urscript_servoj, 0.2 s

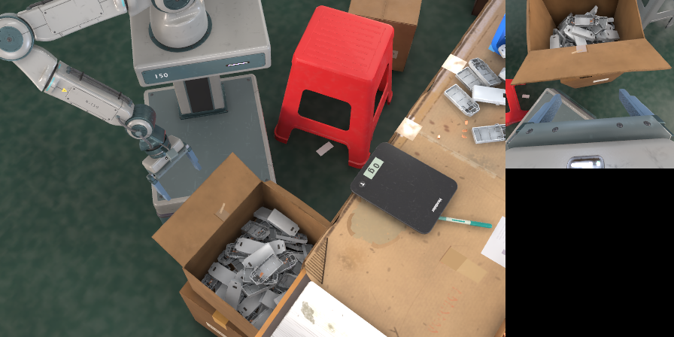R joints 78 85 40 136 -152 31 -133, 370 -67 651, 36 29 -89, 64 -77 1, 110. Torso joints 519. Camera 1111 81 2102, -46 3 -89, 15 99 -5
servoj([1.3644, 1.4784, 0.7004, 2.3713, -2.6584, 0.5476, -2.3216])
rq_move(0)
set_torso([0.519])

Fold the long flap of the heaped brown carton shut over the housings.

servoj([1.3347, 1.5876, 0.6758, 2.2805, -2.6922, 0.5642, -2.3447])
set_torso([0.521])
